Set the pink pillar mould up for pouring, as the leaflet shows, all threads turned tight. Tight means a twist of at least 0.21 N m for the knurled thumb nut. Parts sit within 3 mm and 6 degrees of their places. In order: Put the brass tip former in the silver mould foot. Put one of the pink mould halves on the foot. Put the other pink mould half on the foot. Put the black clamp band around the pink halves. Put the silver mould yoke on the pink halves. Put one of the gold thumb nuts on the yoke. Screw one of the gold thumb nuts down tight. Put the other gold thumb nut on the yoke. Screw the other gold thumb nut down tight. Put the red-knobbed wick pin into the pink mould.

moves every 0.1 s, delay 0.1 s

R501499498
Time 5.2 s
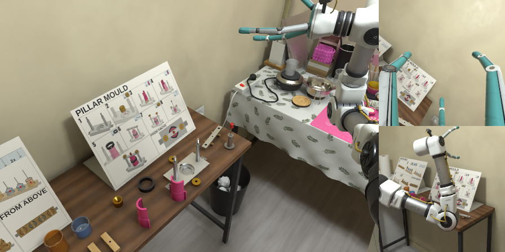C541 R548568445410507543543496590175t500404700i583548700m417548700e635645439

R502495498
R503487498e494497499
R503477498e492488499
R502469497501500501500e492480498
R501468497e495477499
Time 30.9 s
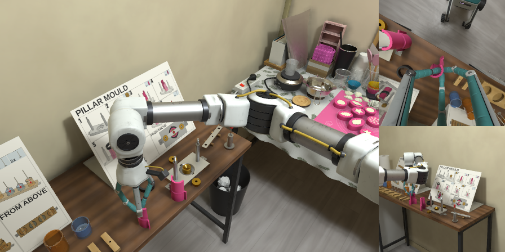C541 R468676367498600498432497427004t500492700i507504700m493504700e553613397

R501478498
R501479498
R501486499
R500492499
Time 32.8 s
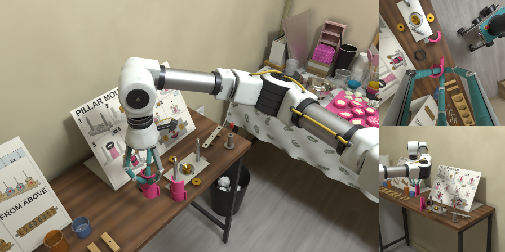C541 R477655379499600498502498400004t500492700i507504700m493504700e562602404

R516486522501458499500
R516486522501457499500
R516486523501457499500
R515486522501458500500
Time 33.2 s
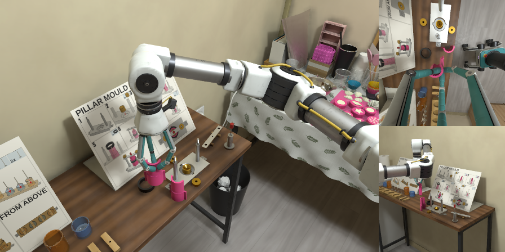C541 R482650388500600499550499413004t500492700i507504700m493504700e567599406

R516486522501458500500
R516486522501458500500
R516486523501458500500
R516486522501458499500
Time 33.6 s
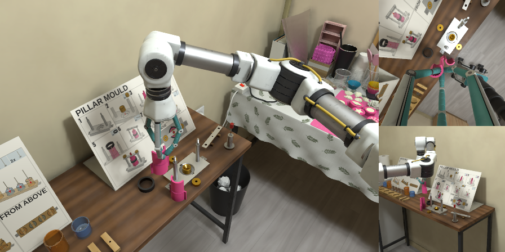C541 R488646396500600500586500448004t500492700i507504700m493504700e573597409

R516486522500458499500e518486506
R516486522500457499500e517482505
R516485523500457499500e519484505
R516485522500457500500
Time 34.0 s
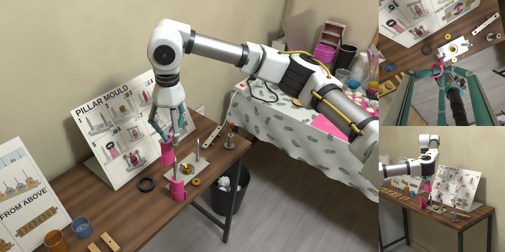C541 R493642404501600500600499496004t500492700i507504700m493504700e579591410

R516487522500458499500
R515486522500458499500
R515486523500458499500
R516488522500458499500
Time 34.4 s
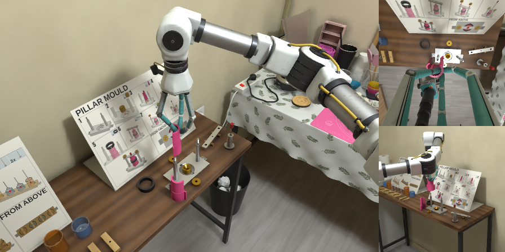C541 R498638412502600501589498545004t500492700i507504700m493504700e583590411

R516498521500459499500
R515512520500461499500
R512529516500469499500
R508541512500477500500
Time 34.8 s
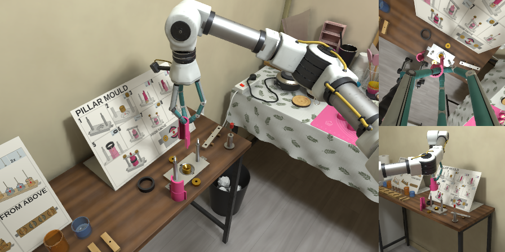C541 R504638420502600501558498581004t500492700i507504700m493504700e588591413

R506548507500485500500
R504549503500491500500
R503548501500495500500
R501546499
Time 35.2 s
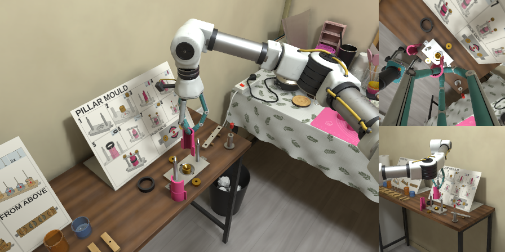C541 R506655423503600502543497590004t500492700i507504700m493504700e592597413

R501541499
R500533498
R501520499
hold
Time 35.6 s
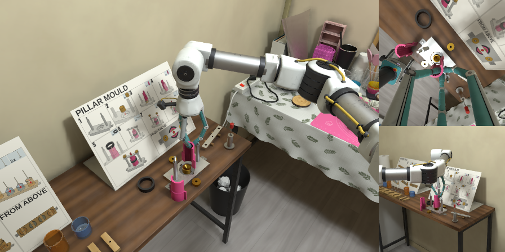C541 R506669423503600501542498591004t500492700i507504700m493504700e592602413

hold
hold
R500499498
hold
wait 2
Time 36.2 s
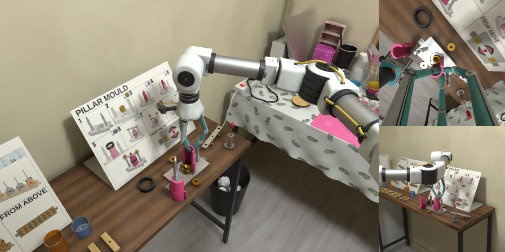C541 R506671423502600501542498591004t500492700i507504700m493504700e593602413

R497498500498499499500
R494499500495498498500
R494500500495498498500
R496502499
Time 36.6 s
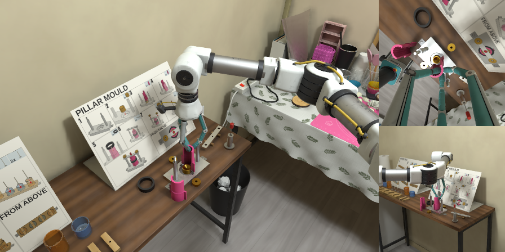C541 R504671424504600498541500591004t500492700i507504700m493504700e589602413

R500503499
R501503498
hold
hold
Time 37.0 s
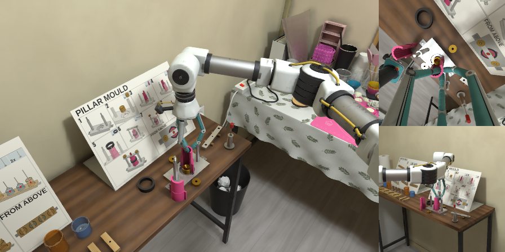C541 R504672424505600496540501592004t500492700i507504700m493504700e589603413

R501498499501502500500
R501498498501503500500
R502498497502503501500
R502498496502502502500
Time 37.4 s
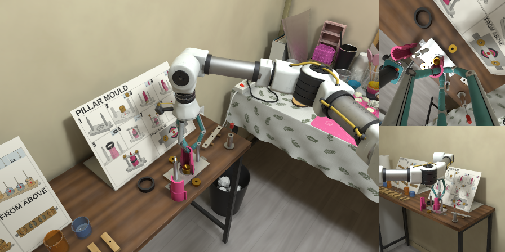C541 R504672424504600497542501591004t500492700i507504700m493504700e590603413

R503499497502501503500
R503500497502500502500
R502501498
R501502497502498501500
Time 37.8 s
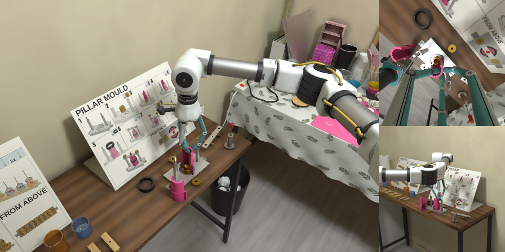C541 R505673423502600500543500590004t500492700i507504700m493504700e592603413

R500503498e501499500
R501503498501499500500e500499500
hold
hold
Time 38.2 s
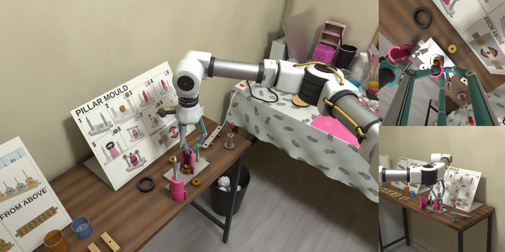C541 R505674423501600501542498591004t500492700i507504700m493504700e592602413

hold
Rt500496499i505503500m495503500
Ri504502499
Ri504502499m495503499
R500499498t500495499i505503500m497502500
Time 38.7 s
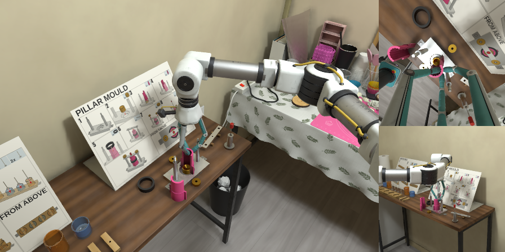C541 R505674423502600501542498591012t500488699i511506699m489507700e592603413

Rt500493500i503502500
Rt500495501
hold
Ri499500500
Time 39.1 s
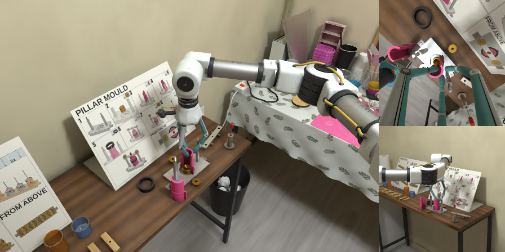C541 R505674423502600501542498591020t500482700i513508699m487508700e592603413

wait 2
R501486499t500501500i502501500m498501499
R501475498501502501500
R500468494503511505500
R501472488505521511500m499500500
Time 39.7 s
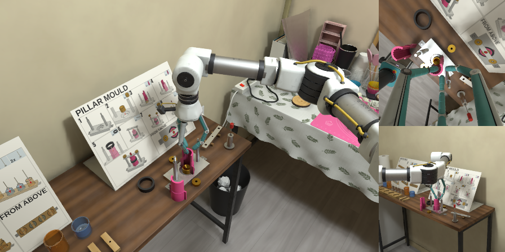C541 R504668423500600502545498589022t500483700i515509699m485509699e593601413

R500478483506533516500
R500484479506542520500
R499490477503547520500
R497493476500549520500
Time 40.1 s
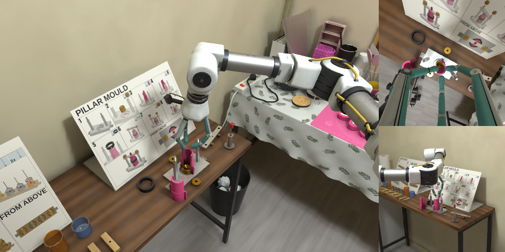C541 R503662417482598513579506561022t500483700i515509699m485508699e604600414

R497496476497550519500
R496497476494551517500e506501500
R495497476490552516500
R495498476487551514500
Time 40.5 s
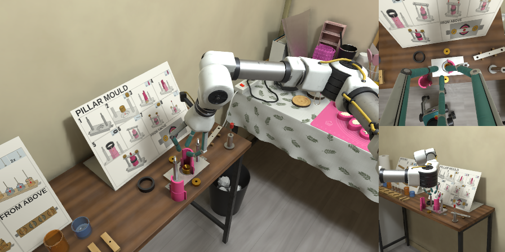C541 R501661410473594522596527506022t500483700i515509699m485508699e607600414

R494499476486551513500
R495499477485551512500
R494499477484551512500e491504500
R494499478482550512500e491504499
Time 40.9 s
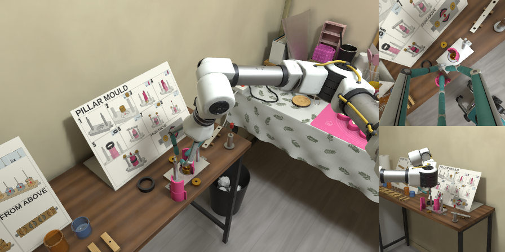C541 R499661403472593523576536446022t500483700i515509699m485508699e603602414

R495500479481549512500e494505499
R496501479479549512500e497506499
R496502479478548513500e504506500
R496502480477546514500
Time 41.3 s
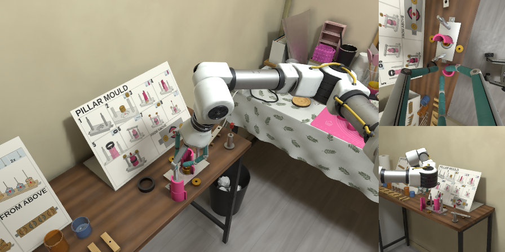C541 R497662396470594517527526407022t500483700i515509699m485508699e601603414

R497502482479541514500
R498503484481535513500
R499505487485527510500
R499505491488519508500
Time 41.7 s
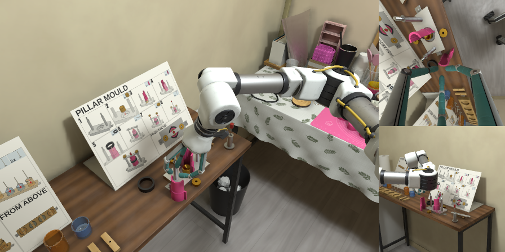C541 R495663390461592511481504402022t500483700i515509699m485508699e605606414

R500504494493510505500
R500501497
hold
hold
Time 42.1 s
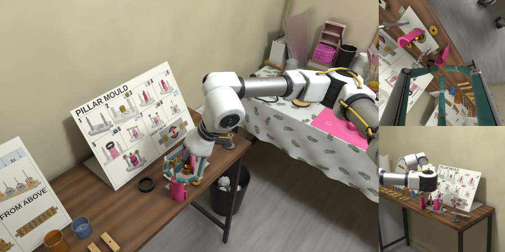C541 R494664389458590509472497404022t500483700i515509699m485508699e607606414

R500499499500500500500
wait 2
R501507498
R501516498
R501523498
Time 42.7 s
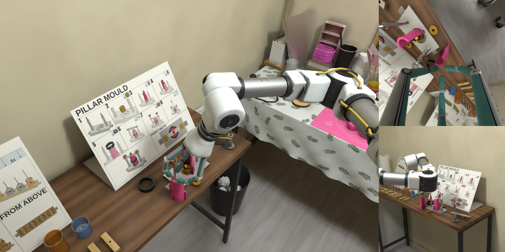C541 R494667389458590509472497404022t500483700i515509699m485508699e607607414

R501524499
R501522499
R501519499
R501512498500500500500
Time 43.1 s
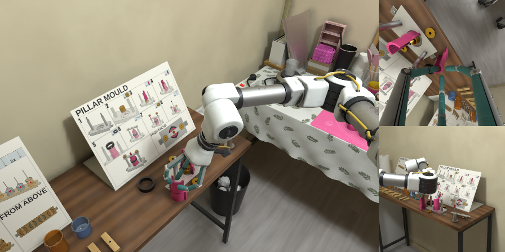C541 R495675389458590509472497404022t500483700i515509699m485508699e608610413

hold
hold
R500499499
hold
Rt500506500i496498501m504498501
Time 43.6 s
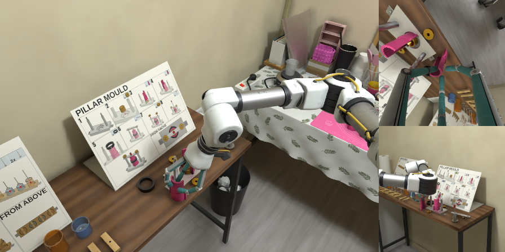C541 R495677389458591509472497404022t500483700i515509699m485508699e608610413

hold
Rt500506500i495497501m505498501
Rt500507499i494496499m506497499
Rt500507499i494497499m506497499
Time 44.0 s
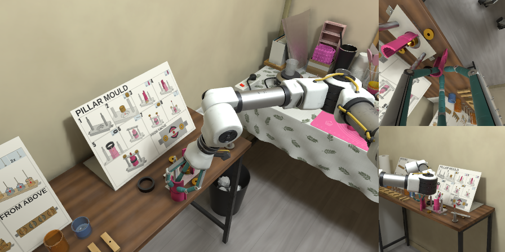C541 R495677389458591509472497404010t500490700i511506701m490506700e608610413

Rt500508499i495497499m505497499
Rt500508498i493495498m506495499
Rt500510497i492494497m506493498
Rt500511496i492493497m507492498
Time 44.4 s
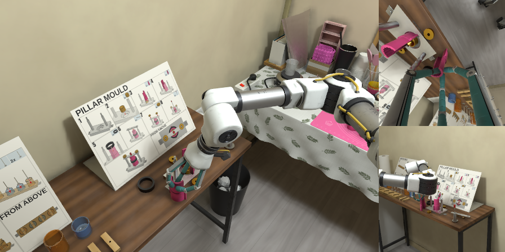C541 R495677389458591509472497404006t500493700i508506701m492506701e608610413

Ri492492496m507490496
Ri492491496m507489496
Ri493490496
hold
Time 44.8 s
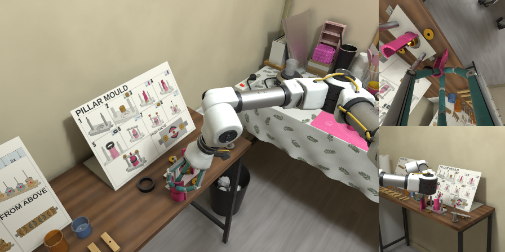C541 R495677389458591509472497404005t500493700i508506700m491505701e608610413

hold
R500490498
R500483498
R500477498
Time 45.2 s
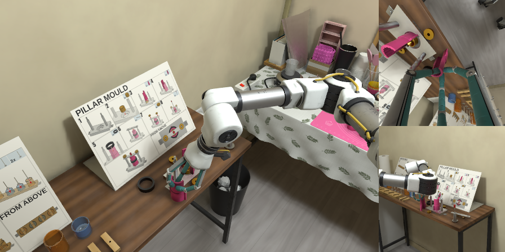C541 R495675389458590509472497404005t500492700i508505700m491505701e608610413

R501479498
R501485499
hold
hold
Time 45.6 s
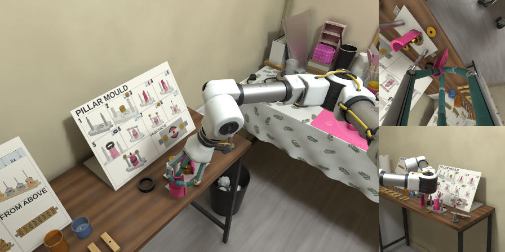C541 R495669389458590509472497404005t500492700i508505700m491505701e607608414

R500498498
hold
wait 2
R500484499
R501469500e501489501
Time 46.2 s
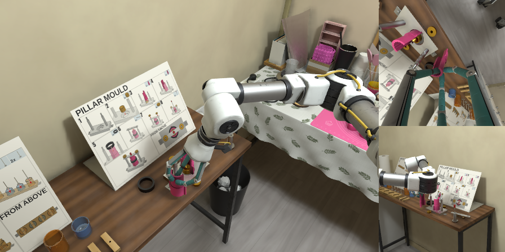C541 R495669389459591509472497404005t500492700i508505700m491505701e607608414

R501453502500501500500e499485501
R502446504e498482501
R502442509500503499500
R503444515500505499500
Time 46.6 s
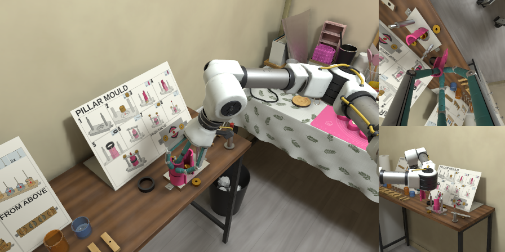C541 R495652391459591510471497404005t500492700i508505700m491505701e606602414

R506455527500508500500
R509471538501511500500
R511492545501513500500
R510509544501513500500
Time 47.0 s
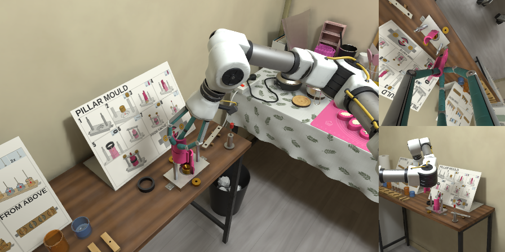C541 R498640402460591514460497408005t500492700i508505700m491505701e608599414

R507525534501511500500
R505534522501507500500
R503540510
R502542503
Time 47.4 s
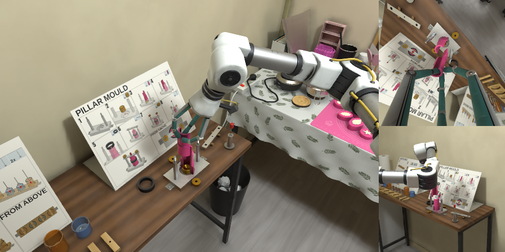C541 R500651413462591519451498413005t500492700i508505700m491505701e613601414

R501543499
R500542498
R500537498e505507499
R501530498e504505499
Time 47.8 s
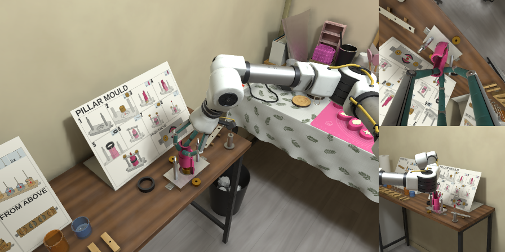C541 R500666413462591519451498413005t500492700i508505700m491505701e614605414

R501517498e505500500
Re504500500
R500500499
hold
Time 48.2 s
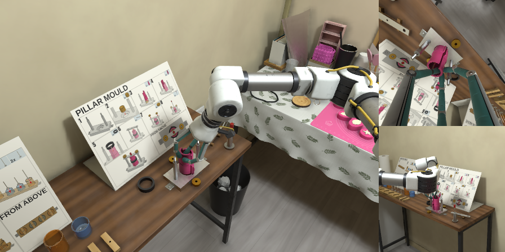C541 R500671413462591519451498413005t500492700i508505700m491505701e615605414

R500499499
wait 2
R500499501499502498500
R499499503498504495500
R499500503
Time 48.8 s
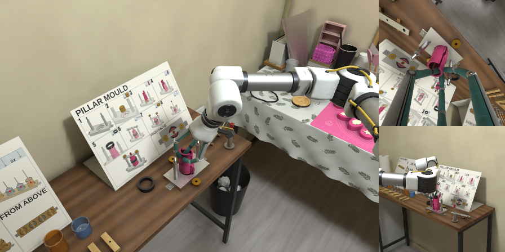C541 R500671413463591519450498413005t500492700i508505700m491505701e613605414

R499502501
R501503500
R501503498
hold
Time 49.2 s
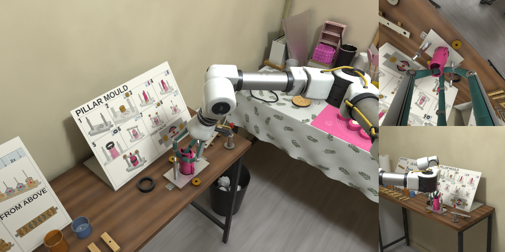C541 R500672414467593518448498415005t500492700i508505700m492505701e612606414

R501500498500499500500
R502499498500497500500
R502499499501496501500
R502499498502496502500
